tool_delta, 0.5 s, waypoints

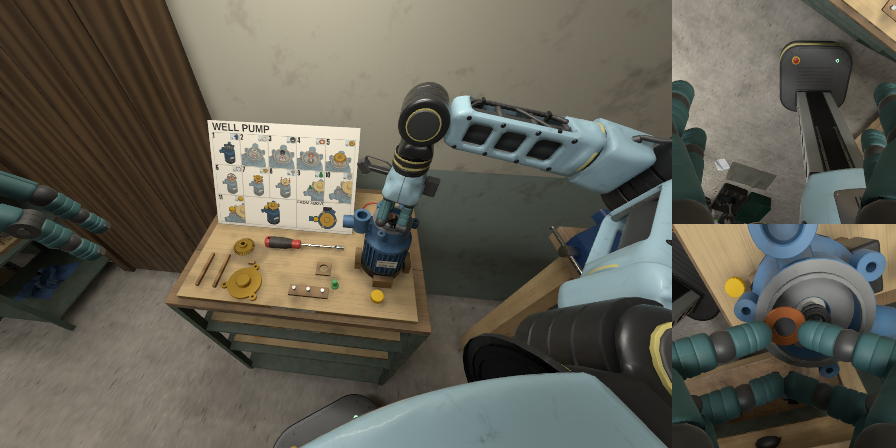R 122 374 336, 0 100 -1, 44 1 90, 13, tips 19 -14 109, 19 15 110, -19 6 108, -19 -7 108. L -306 190 124, 0 100 0, 91 0 41, 112, tips 19 66 131, 19 -66 131, -19 -66 131, -19 66 131. Base. Head -24 49. Camera 1395, 0 75 66, 100 0 0

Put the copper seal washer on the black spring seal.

R489523507499499503487t500503498i500495497m500499499r500502499 L500500500500500500500 B500500500
